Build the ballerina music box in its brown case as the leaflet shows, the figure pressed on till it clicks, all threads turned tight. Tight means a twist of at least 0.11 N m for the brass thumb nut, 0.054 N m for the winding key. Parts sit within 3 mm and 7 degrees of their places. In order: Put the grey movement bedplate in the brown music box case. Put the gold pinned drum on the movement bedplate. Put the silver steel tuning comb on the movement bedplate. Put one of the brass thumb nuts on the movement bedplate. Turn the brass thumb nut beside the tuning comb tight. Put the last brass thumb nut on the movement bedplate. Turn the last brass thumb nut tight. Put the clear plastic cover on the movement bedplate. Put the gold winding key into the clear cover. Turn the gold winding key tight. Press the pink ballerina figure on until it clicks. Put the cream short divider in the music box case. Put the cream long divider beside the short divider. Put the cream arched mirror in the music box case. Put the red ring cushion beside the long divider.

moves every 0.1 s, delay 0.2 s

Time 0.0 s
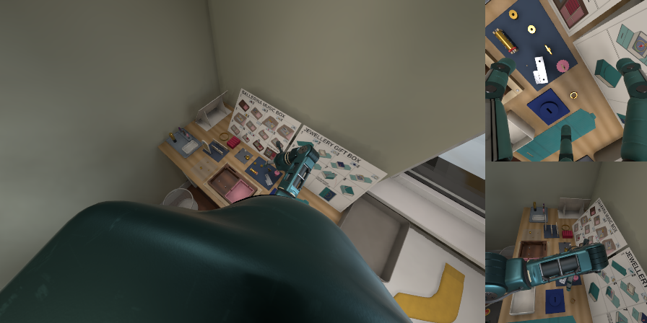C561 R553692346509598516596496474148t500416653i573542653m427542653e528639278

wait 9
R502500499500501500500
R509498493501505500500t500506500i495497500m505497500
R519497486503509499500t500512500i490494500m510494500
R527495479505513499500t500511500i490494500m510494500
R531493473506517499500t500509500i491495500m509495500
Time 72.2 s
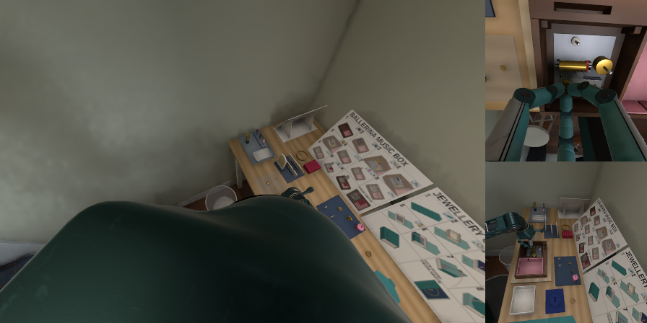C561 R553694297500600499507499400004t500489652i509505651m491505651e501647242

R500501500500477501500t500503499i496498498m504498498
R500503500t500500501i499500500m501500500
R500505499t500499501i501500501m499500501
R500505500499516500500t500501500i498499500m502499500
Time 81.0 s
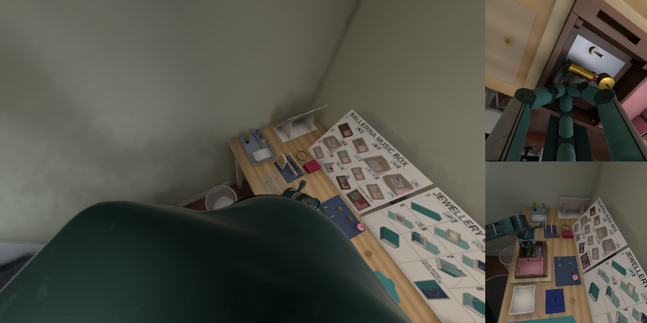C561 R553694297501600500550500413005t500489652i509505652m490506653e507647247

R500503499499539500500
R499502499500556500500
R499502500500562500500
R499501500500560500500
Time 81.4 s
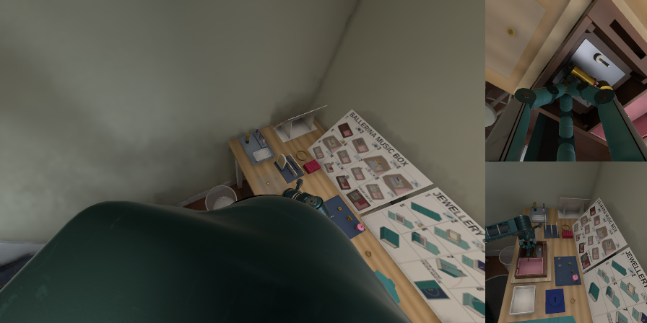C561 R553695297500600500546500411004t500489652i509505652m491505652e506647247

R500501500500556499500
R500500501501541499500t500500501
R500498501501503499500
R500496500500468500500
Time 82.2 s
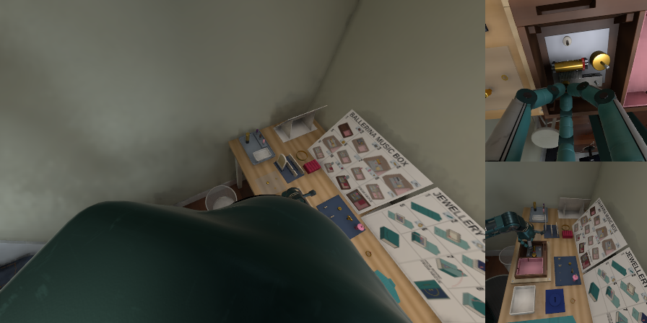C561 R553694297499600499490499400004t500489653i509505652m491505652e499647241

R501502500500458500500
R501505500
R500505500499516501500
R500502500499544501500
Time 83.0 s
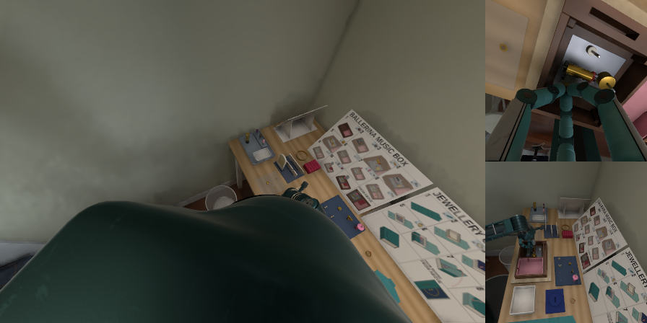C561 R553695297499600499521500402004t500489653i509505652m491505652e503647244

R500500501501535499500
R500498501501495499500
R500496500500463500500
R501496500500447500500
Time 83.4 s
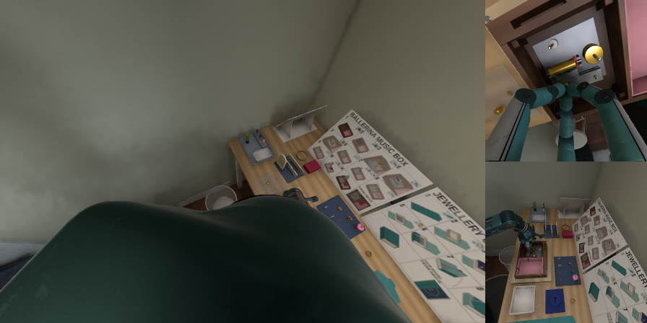C561 R553695297500600500452499412004t500490652i509505653m492505652e497646238

R501498501501441500500
R501499501501439500500
R501500500500442500500
R501503500500462501500
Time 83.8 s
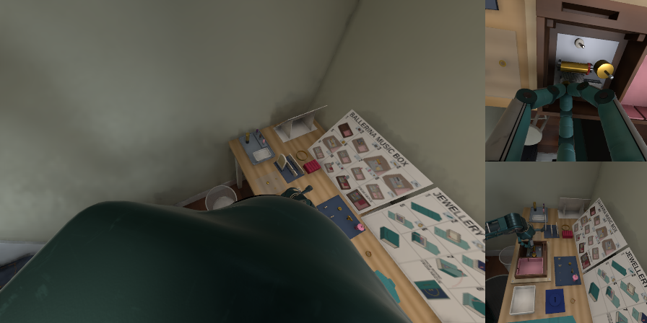C561 R553694297500600500516500401004t500490652i509505653m491505652e502647243

R500505500500489501500
R500504500499522500500
R500502499499547500500
R499502500500560500500
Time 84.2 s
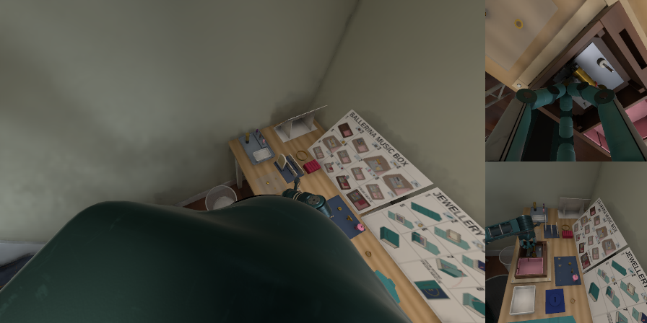C561 R553695297500600501564501424004t500490652i509505653m491505652e509647248

R499502500500562500500t500499500
R500501500500559500500
R500501500500554499500
R500500500501527499500
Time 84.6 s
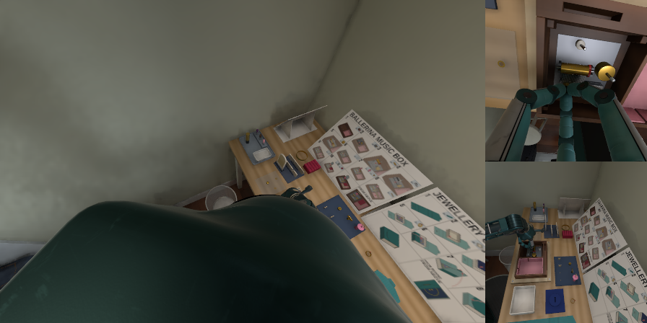C561 R553695297499600499495499400004t500490652i509505653m492505652e500647242

R500497500501487499500
R500496500500459500500
R501497501500445499500
R501499501500440500500
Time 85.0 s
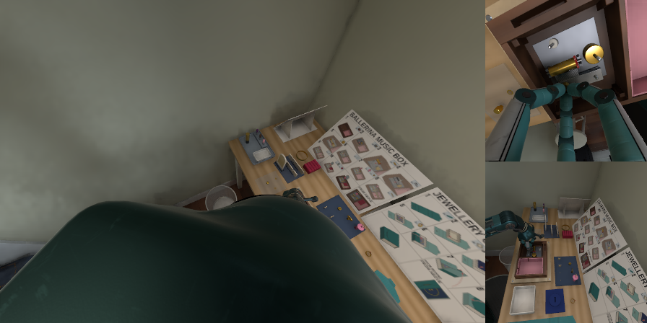C561 R553695297499600500462500408004t500489652i509505653m491505652e497646238

R501499501500438500500
R501500501500445501500
R501503500500468501500
R500505500500496501500
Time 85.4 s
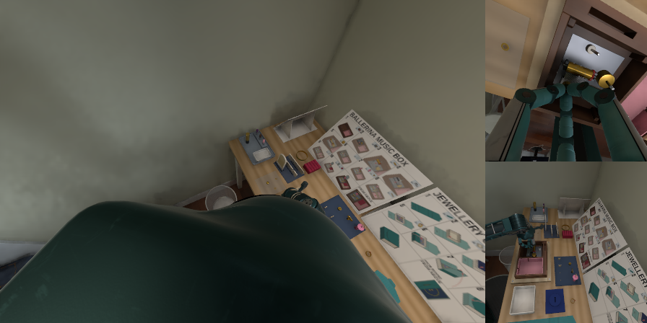C561 R553694297501600500542499409004t500489652i509505653m491505652e505647246

R500504499500528500500
R500502499500551500500
R499502500500561500500
R499501500500561500500
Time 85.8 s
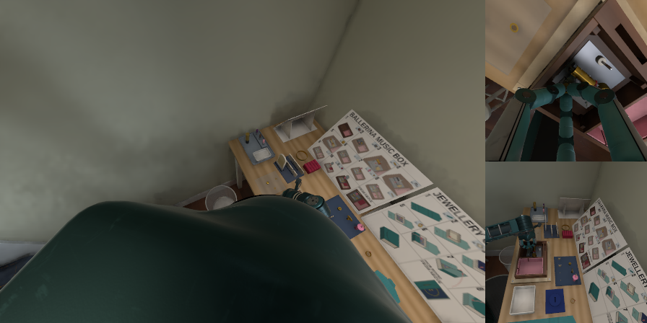C561 R553695297500600500553500415004t500489652i509505652m491505652e507647247

R499501500500557499500
R500501501500552499500
R500499501501519499500t500501501
R500497501501480499500
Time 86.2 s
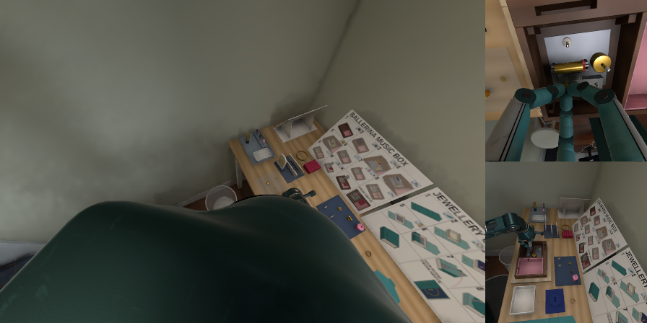C561 R553695297499600499472499404004t500489652i509505652m492505652e498646239

R500496500500454500500
R501497501500444500500
R502499501500440500500t500500499
R501500500500438500500
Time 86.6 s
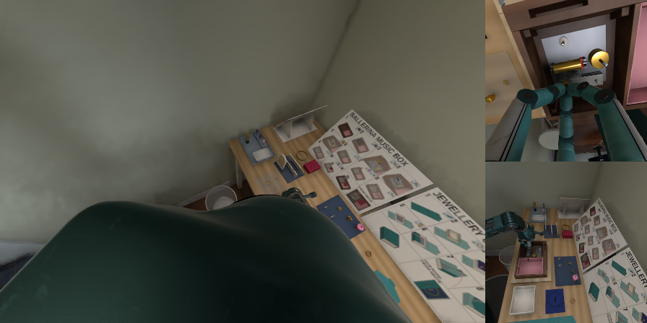C561 R553694297500600500482499402004t500490653i509505653m491505652e498646240

R501501500500449501500
R500504500500472501500
R500505500500503501500
R499503499499534500500
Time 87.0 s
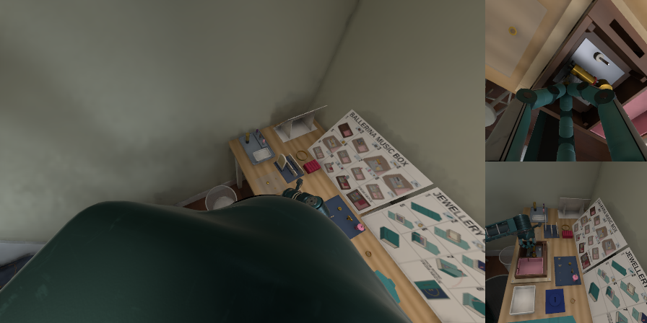C561 R553694297500600500560500420004t500490652i509505653m491505652e509647248

R499502499499554500500
R499502500500561500500
R500502500500561500500t500499501
R500502500500557499500
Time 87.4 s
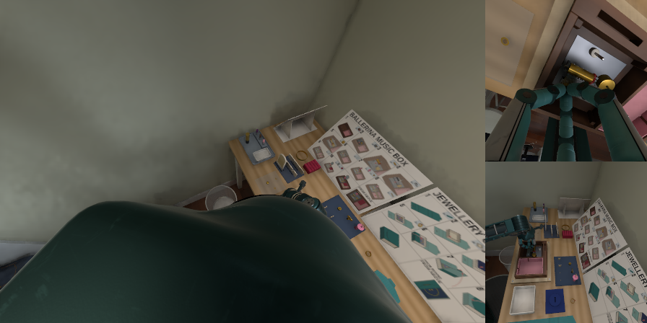C561 R553695297500600499530499405004t500490652i509505652m491505652e504647245

R500501500501550499500
R500501501501532499500
R500501501501513499500
hold
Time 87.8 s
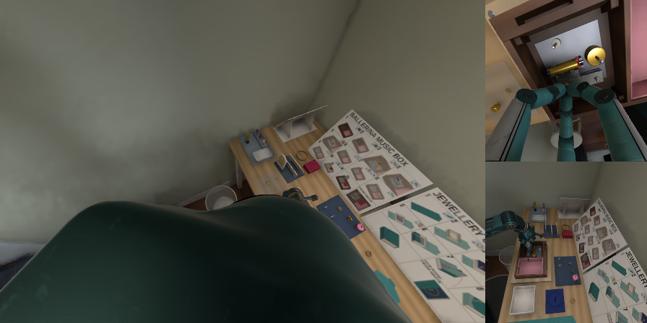C561 R553695297499600500453499412004t500490652i509505652m491505652e497646238

Rt500499500
R500501500500497500500
R500500500499480500500i499499500
R500498500499461500500m499500501
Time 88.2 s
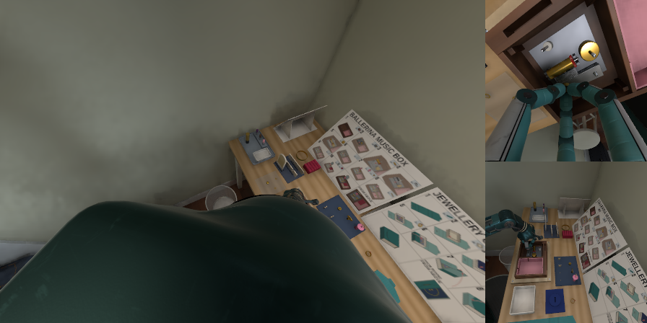C561 R553695297500600501443500418004t500490653i509505653m491505652e497646237

R501497500500449500500
R501498500501443500500
R501499501501439500500m501500499
R501499501500438500500t500501500
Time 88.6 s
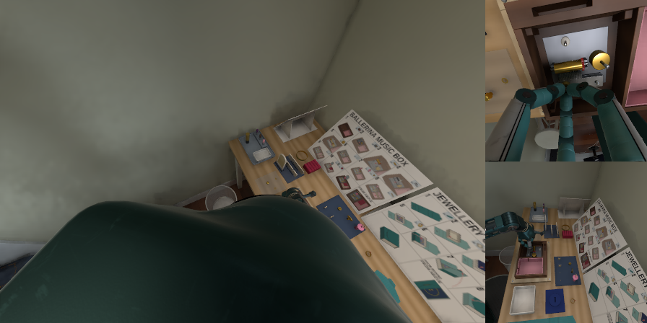C561 R553695297500600499486499401005t500489653i509505653m490506653e499646240

R501501501500453501500i501500500
R501504500500478501500
R500505499500510501500
R500504499499539500500
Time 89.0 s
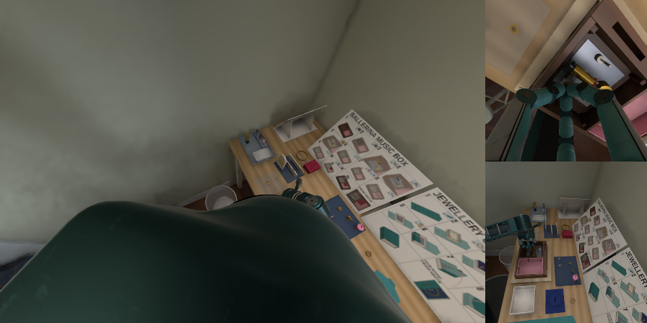C561 R553695297500600500562500422003t500490653i508505652m491505652e509647248

R499504499499556500500
R498503499499562500500
R498503499500561500500i503502502
R499503499500557500500
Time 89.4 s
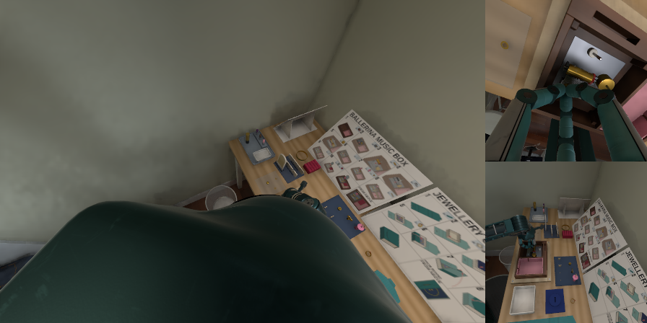C561 R554695298500600500526500403003t500490653i507504651m490506652e504647245

R499502500501541500500i503502503
R499500500501503500500
R499498500500469500500i504502503
R500498500500449500500
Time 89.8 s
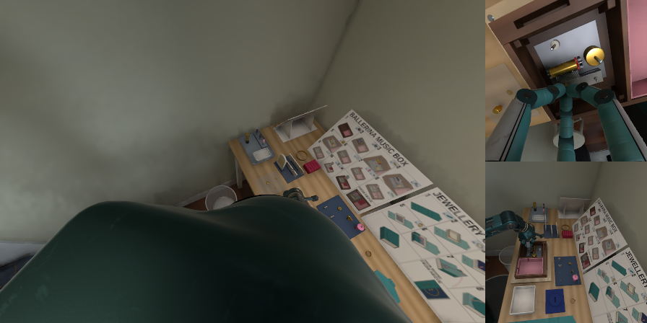C561 R554695297500600500453500412003t500490653i508504651m491505652e497646238

R501498501500442499500i500500499
R501499501501439500500
R501500500501440500500i498499499
R501502500500458501500
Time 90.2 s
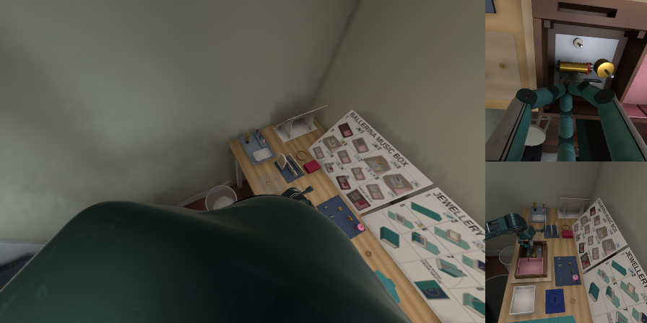C561 R553694297500600499512499401005t500490653i511506654m491505652e501647243

R501505500
R500505500499516500500
R500503499500544500500
R499503499500558500500
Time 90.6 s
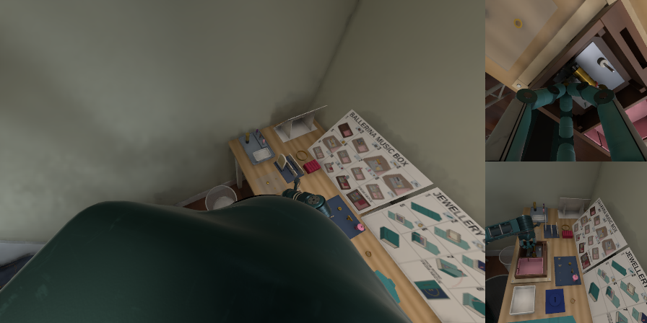C561 R553695297500600500565500424004t500490653i509505653m491505652e509647249

R499503499499562500500
R499503499500560500500t500499500
R499503499500556500500m501500501
R499501500501534499500
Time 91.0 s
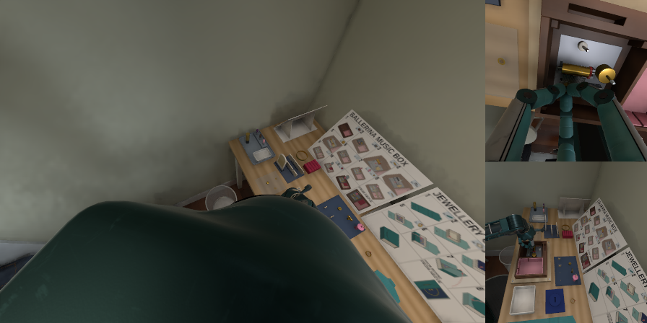C561 R554695297500600499500499400004t500490653i509505652m491505652e501647242

R499499500501495499500
R500497500500464500500
R501497501500447500500
R501498501500440500500
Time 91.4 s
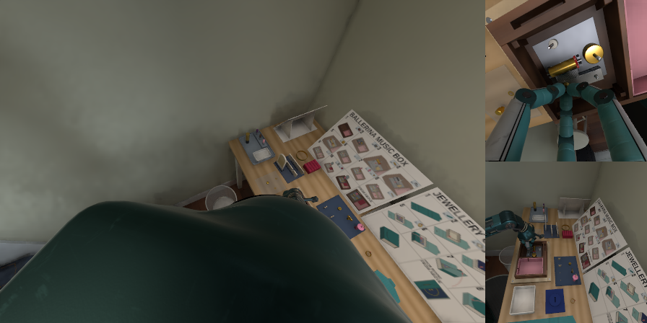C561 R553695297500600500459500409004t500489653i509505653m492505653e497646238

R501499500501438500500t500501500
R501500500501442500500
R501503500500463500500
R501505500499490501500
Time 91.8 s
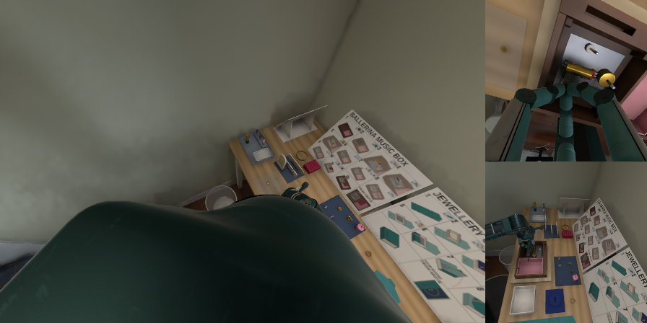C561 R553694297500600500538500407004t500489653i509505653m492505653e505647245

R500504500499522501500
R500503500499547500500m499500500
R499503500500560500500
R499503500500563500500
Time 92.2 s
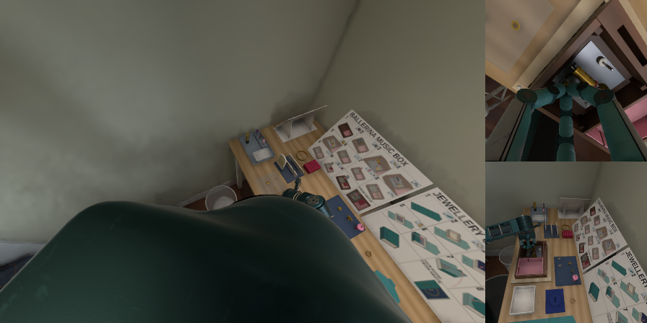C561 R553695297500600500556500417003t500490653i509505653m492505653e508647248

R499503500500559499500
R499503500500554499500t500499500
R500501500501527499500
R500499500501487500500i501500500
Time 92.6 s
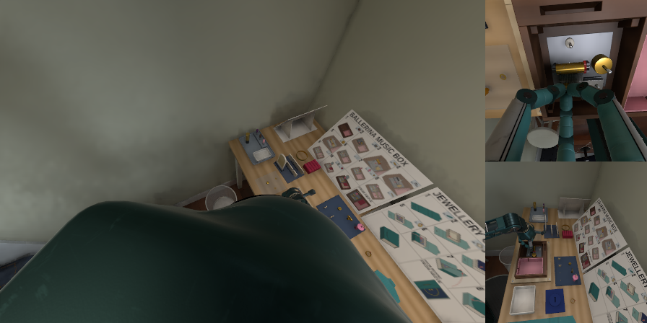C561 R553695297499600499475499403003t500490653i509505652m491505652e498646240

R500497500500459500500m499501500
R501497501500445500500
R501498501500440500500
R501499500501438500500
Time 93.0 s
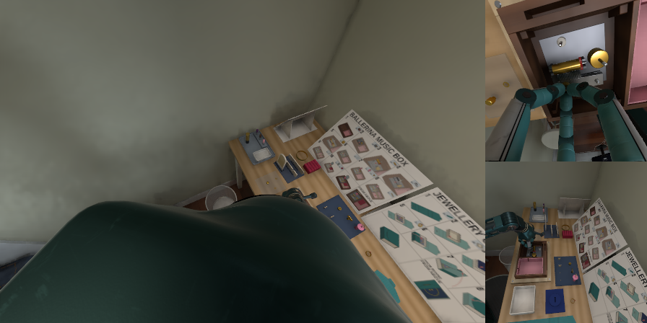C561 R553695297499600500478499402004t500489653i509505652m491505653e498646240

R501501500501446500500
R501503500500468500500m501500500
R500505501500496501500
R500504500499528501500
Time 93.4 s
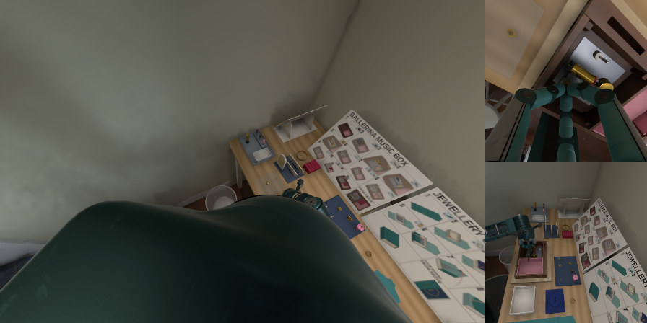C561 R553695297500600500558500419005t500489653i509505652m490505652e508647247

R500502499499551500500
R499502500500561500500t500501500
R499502500500561499500
R500502500500558499500
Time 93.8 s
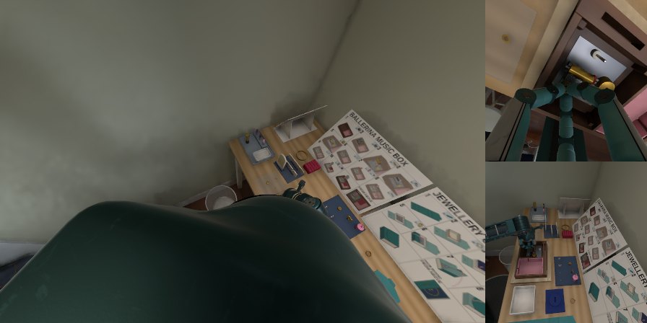C561 R553696297500600499534499406005t500489653i509505652m491505652e505647246

R500502500501552499500i499500500
R500500500501519499500
R500498500500480499500m500500501
R501497500500454500500
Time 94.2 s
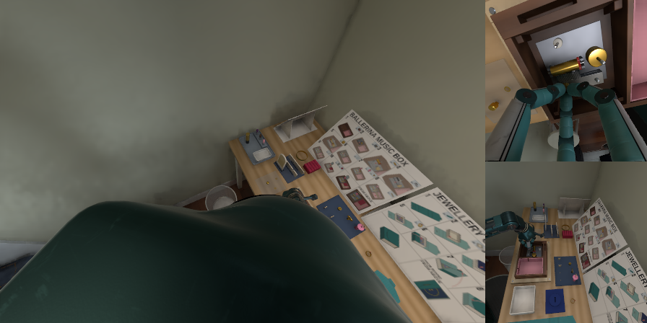C561 R553695297499600500455499411004t500490653i509505652m491505652e497646238

R501497501500444500500
R501498501501440500500
R501500501500438500500
R501501500500449500500
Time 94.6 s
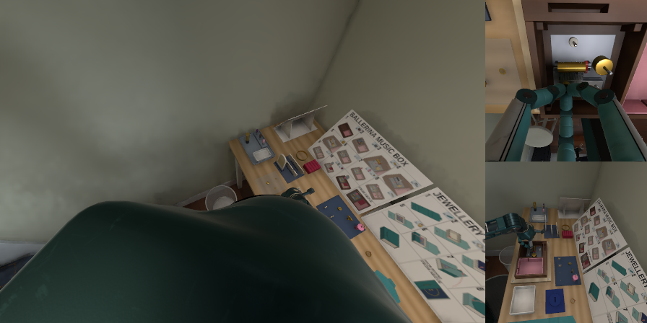C561 R553695297500600499503499400004t500490653i509505652m491505653e500647242

R501504500500473501500
R500505500500503501500
R500503500500533500500
R500503500499553500500
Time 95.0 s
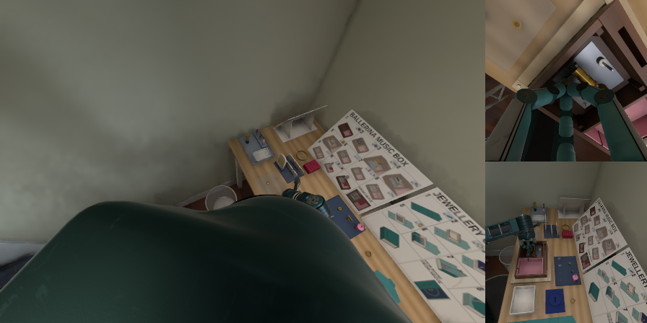C561 R553695297500600500565500424004t500490653i509505652m491505653e509647248

R499503500500562500500m499500500
R499503500500561500500
R500503500500557500500t500499500
R500502501500551499500
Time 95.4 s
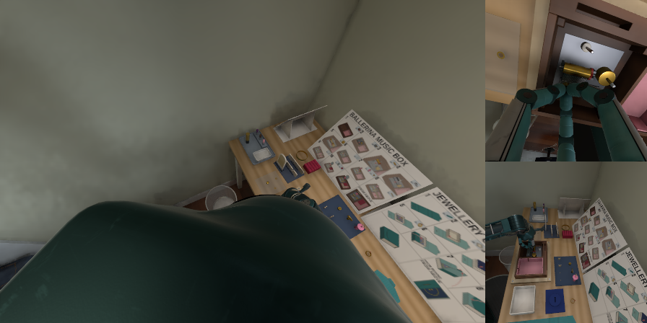C561 R554695297500600499509499400003t500490652i509505652m492505652e502647243

R500502501501533498500
hold
hold
Rm499501501
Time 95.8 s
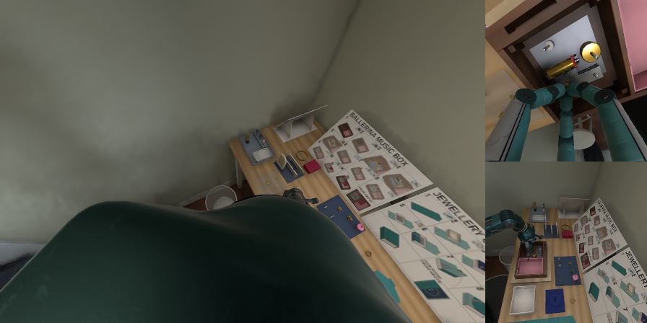C561 R553695297500600500445500417004t500490652i509505652m491505652e497646237

R500502501500497500500
R500500500500480500500
R500498500500462500500
R501497501500449500500
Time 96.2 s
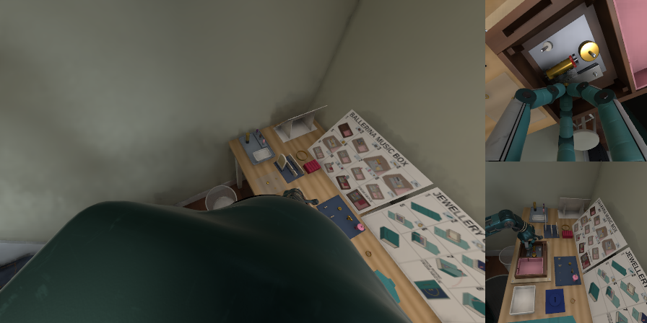C561 R553695297500600500445500417004t500490652i509505652m491505652e497646237

R501498501500442500500
R501499501500439500500m501500500
R501499500500439501500
R501501500500454501500
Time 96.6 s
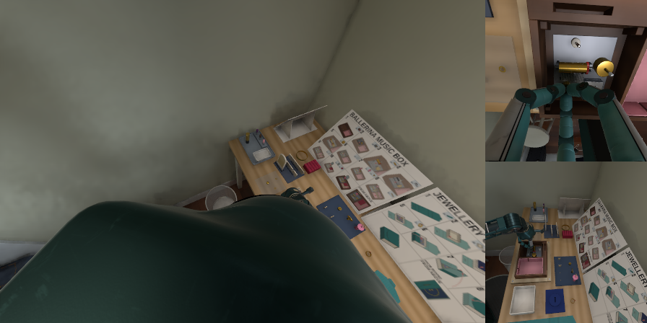C561 R553695297500600499508499400005t500489652i509505652m490506653e501647242

R501504500500477501500
R500505500500509501500
R500503500500539500500
R500503500499556500500
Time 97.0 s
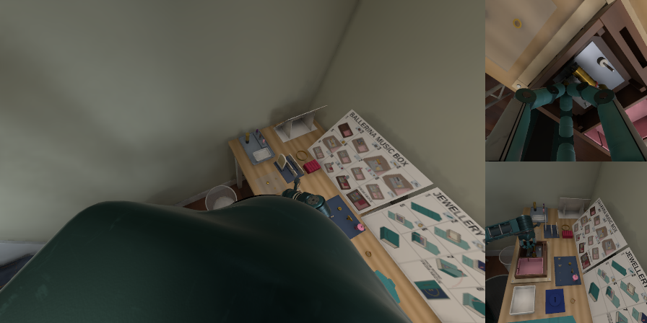C561 R553695297500600500565500424004t500489652i509505652m491505653e509647248

R499503500499562500500t500501500
R499503500500560500500
R499503500501556499500
R500502500501541499500i501500501
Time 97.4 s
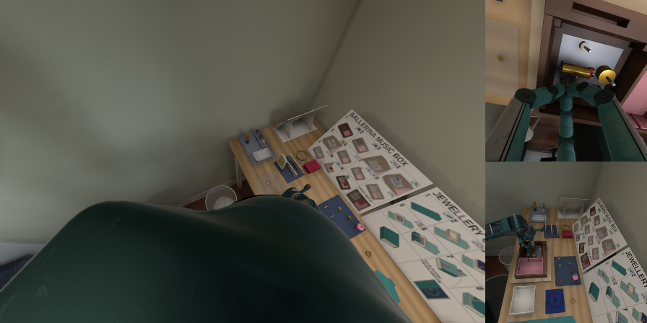C561 R554695297499600499504499400004t500489652i508505652m491505652e501647243

R500500500500504499500
R500497500500469500500m499500500
R501497501500449500500
R501498501501441499500
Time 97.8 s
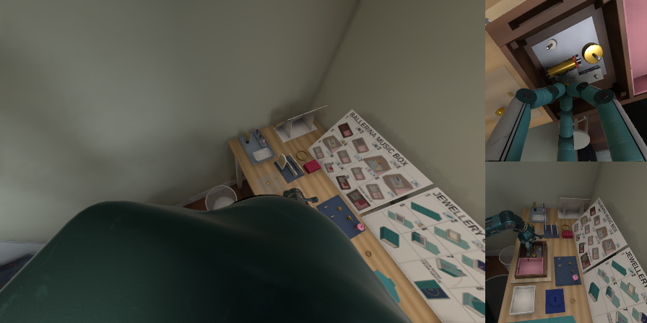C561 R553695297499600500457500410004t500490653i509505653m491505653e497646238

R501499501501439500500
R501500500500440500500i500500499
R501502500500458500500
R501505500500483501500
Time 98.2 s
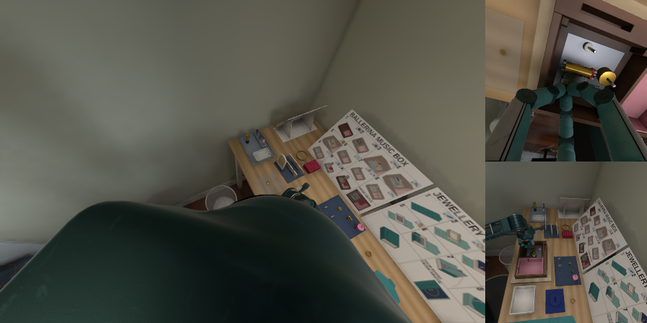C561 R553695297500600500533500406004t500490652i509505653m491505653e504647245

R500505500499516501500
R500503500499543500500i500500501
R500503500499559500500t500499500
R500503499500562500500m501500500
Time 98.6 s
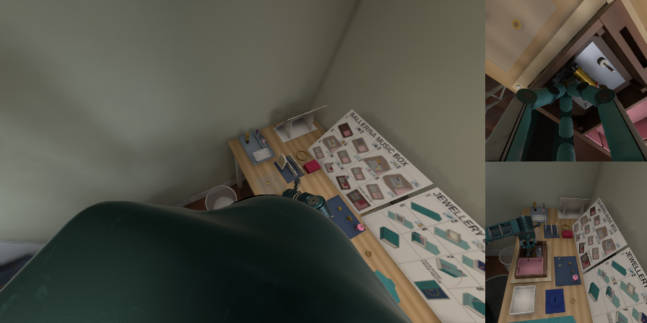C561 R553696297500600500558500419004t500490652i509505652m491505652e508647248

R500503499500559500500
R499503499500556499500
R499501500501535499500i501501501
R499499500501495499500
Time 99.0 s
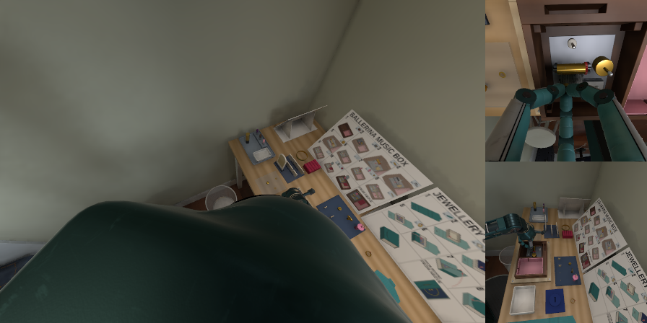C561 R554696297499600500479499402004t500490652i508505652m490505652e499646240

R500497500500463500500
R501497501500447500500i501501501
R501498501500441500500
R501499501500439500500i500500499
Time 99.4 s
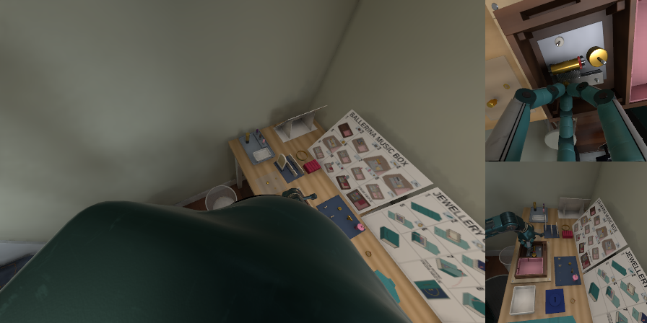C561 R553695297499600500475500403004t500489652i509505653m491505652e498646240

R501500500501442500500i500500499
R501503500501463500500
R501505500500489501500
R500504500499522501500
